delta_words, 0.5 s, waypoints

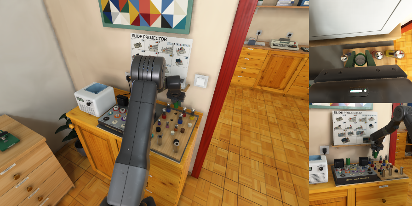R 154 582 812, 19 91 38, 89 0 -46, 30. Base. Camera 689, 0 58 81, 100 0 0

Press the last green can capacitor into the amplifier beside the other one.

R left 68 up 88 tipaway 0 close 30
